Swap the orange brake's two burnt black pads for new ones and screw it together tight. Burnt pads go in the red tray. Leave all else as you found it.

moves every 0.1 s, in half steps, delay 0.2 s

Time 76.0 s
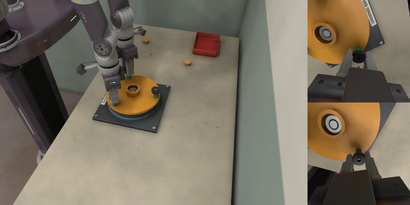C546 R467661409500600500541500409030e440539413 L475660447500600500434500575030e457539466

R498500501502394501500 L498500501499396502500
R498500501502394501500 L498500501499394502500
R498500501502396501500 L498500501499394502500
R498500501500396500500 L498500501499394502500
R498500501500396500500 L498500501500396500500
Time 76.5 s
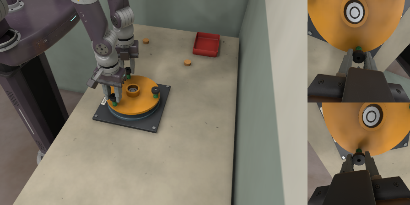C546 R467661409500600500598500480030e440539413 L475660447500600500400500491030e457539466

R498500501501396502500 L498500501500396500500
R498500501501396502500 L498500501500394500500
R498500501500396500500 L498500501499396502500
R498500501500402500500 L498498501498402501500
R498496501500438500500 L498494501498438499500
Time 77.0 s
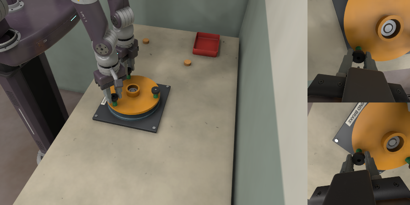C546 R467661409500600500580500560030e440539413 L475660447500600500441500419030e457539466

R498492501500476500500 L498490501500476500500
R498490501
R498494501
hold
hold
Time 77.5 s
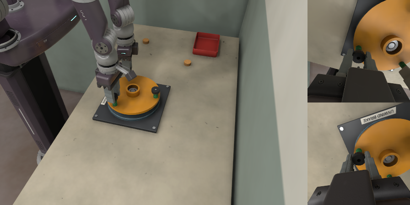C546 R467660409500600499535501594030e439538413 L475659447500600500494500400030e456538467

R498476501 L498476499
R498454501 L498454501
R496450499 L498450506
R491460493500502500500 L503460513
R484470475500514500500 L516466540
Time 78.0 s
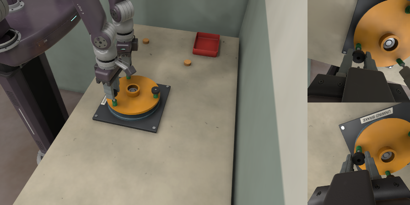C546 R467655409500600499535500593030e437535414 L475655447500600499494499400030e455535468

R473476455499526502500 L529468568
R463490440499534502500 L536482593
R456502434500534500500 L539498605
R453512431500536500500 L540510609
R454518429498536501500 L540516609
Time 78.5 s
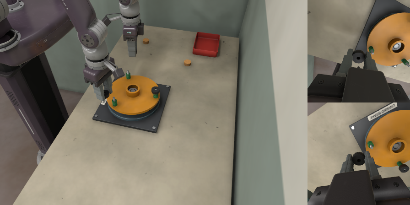C546 R460648399500600500552500585030e431529409 L481647462499600499494499400030e456528479

R456524429498534501500 L540520609
R457526432498534499500 L540524607
R457530432498536499500 L540530607
R456534434498536501500 L539534606
R458540436498534501500 L537538604
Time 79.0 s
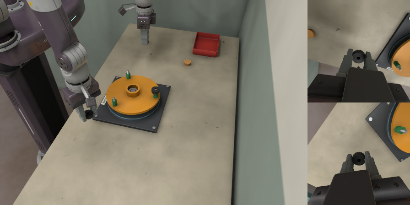C546 R449654380500600501576500565030e427531395 L493652489499600499494498400030e465530495

R459544439498534499500 L538544602
R464552444498536499500 L535554597
R468558451498536499500 L531564590
R475564462498534499500 L526576572
R482564474498532499500 L517580550
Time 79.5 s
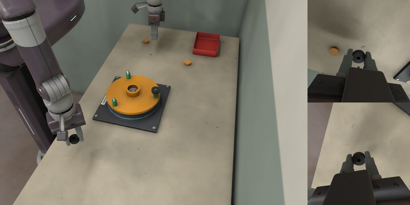C546 R440664366500600500591500541030e424541380 L502662512499600499494499400030e476541513

R491554489498520501500 L507566527
R495542496498508499500 L502546509
R498528501 L498530501
R498518499 L498518501
R498508499500500500500 L498510501
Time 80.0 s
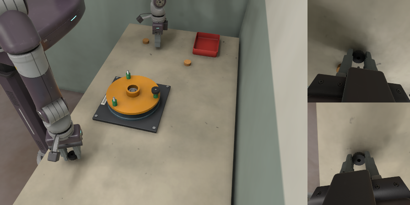C546 R436680360500600500598500520030e426554372 L506680524499600499494499400030e483557521

hold
hold
hold
R499502502 L498502499
R499504502 L498504499
hold
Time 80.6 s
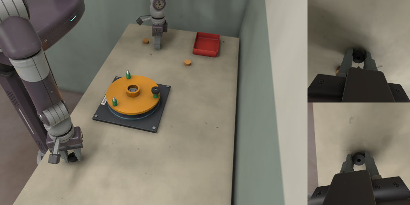C546 R436682360500600500598500520030e426556371 L506682524500600500494500400030e483559521

hold
R498500499500500500517 L498506499500500500517
hold
hold
hold
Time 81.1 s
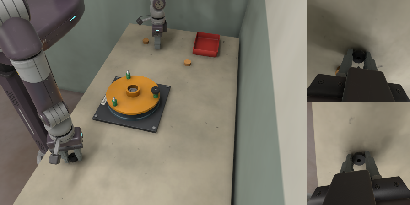C546 R436682360500600500598500520045e426557371 L506682524500600500494500400030e483560521

hold
hold
hold
hold
R498494501 L498492501
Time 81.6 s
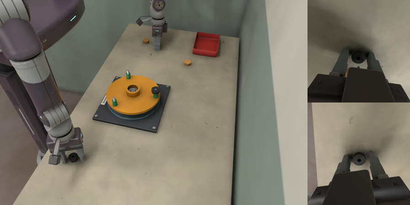C546 R436683360500600500598500520047e426557371 L506683524500600500494500400047e484560521

R498472501 L498464501
R500448500 L499434498500502500500
R498444501 L498414477500516500500
R498454501 L497410451498530499500
R498474499 L497422422499538502500
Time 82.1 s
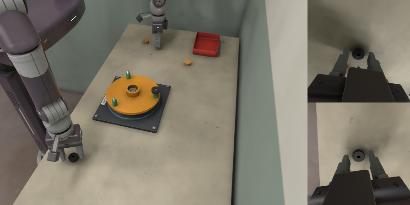C546 R436679360500600500598500520047e425552373 L506678524500600500493500400047e482554520

L498438404499538502500
L499454394500538500500
L496460389498540499500
R498498501 L496468389498540499500
L494472388498540501500
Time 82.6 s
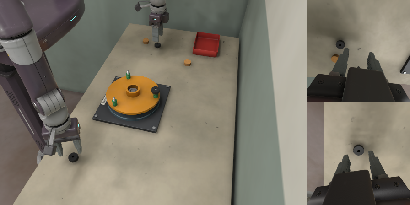C546 R436671360500600500598500520047e424547374 L506658504500600500464500407047e475539506

L495476386498538501500
L495480384498540499500
L495484384498540499500
L496484382498540501500
L496488382499540502500
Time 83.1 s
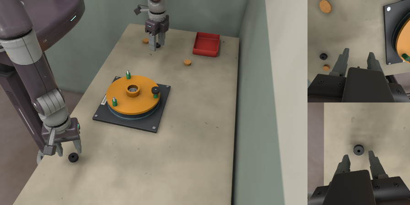C546 R436671360500600500598500520047e424547374 L505652475500600500434500425047e470536489

L495490384498538499500
L495494384498540499500
L495496384498540499500
L496500389498540499500
L496504395498538499500
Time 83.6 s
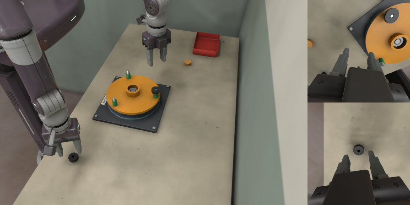C546 R436671360500600500598500520047e424547374 L504649445500600500412500453047e466540472

L495506415498538499500
L495506443498542499500
L498504470498562499500
L498500491498580499500
L498498501498588499500
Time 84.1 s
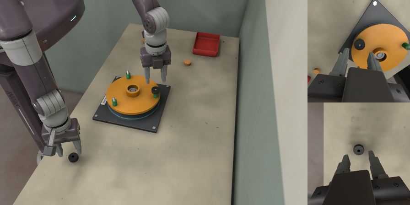C546 R436671360500600500598500520047e424547374 L503650421500600501401500486047e465550460

L499498502498586499500
L499498502498556499500
hold
L499498504500502500500
hold
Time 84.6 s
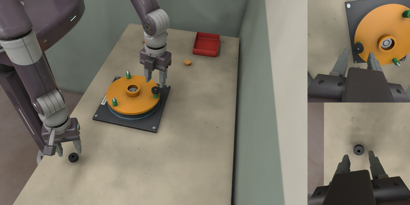C546 R436671360500600500598500520047e423547374 L503650419500600499414500552047e465551459

hold
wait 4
L499516504
L499534504
L499542504
L499538502
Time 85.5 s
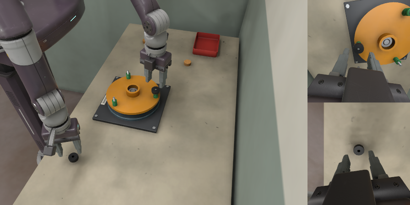C546 R436671360500600500598500520047e424547374 L503652420500600500415500553047e465552459

L499526502
L499514502
L499504502
hold
hold
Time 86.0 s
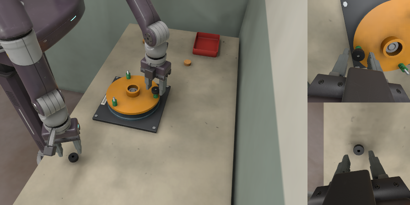C546 R436671360500600500598500520047e423547374 L503660420500600500415500553047e466558457

L499498504500500500460
L499498504500500500460
L499498502500500500467
hold
hold
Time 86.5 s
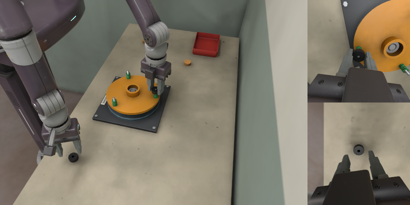C546 R436671360500600500598500520047e423547374 L503660420500600500415500553030e467558457

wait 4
L497498503500458500500
L497498503500414500500
L497498503500394500500
L497498503500394500500
L497500503499392502500
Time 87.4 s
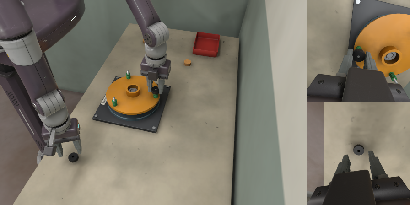C546 R436671360500600500598500520047e423547374 L503660420500600500401500516030e466558457

L497500503499392502500
L499500504499394502500
L499500504499392502500
L499500504499394502500
L499500504499392502500
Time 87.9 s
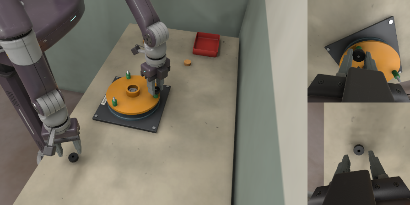C546 R436671360500600500598500520047e423547374 L503660419500600500430500428030e466558457

L499500504498392501500
L499500504498392501500
L499500504498394501500
L499500504500394500500
L499500504500392500500
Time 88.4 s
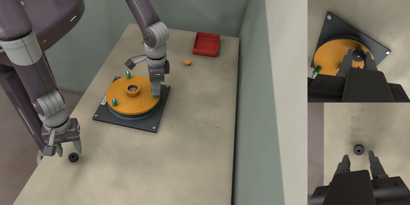C546 R436671360500600500598500520047e424547374 L503660419500600500520500402030e466558457

L499500504500392500500
L499500504500394500500
L499500504500392500500
L499500504500394500500
L499500504500392500500
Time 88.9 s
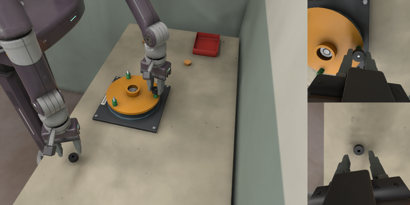C546 R436671360500600500598500520047e424547374 L503660419500600500588500452030e466558457

L498500506500394500500
L498500506500402500500
L496500505500436500500
L497500503500474500500
hold
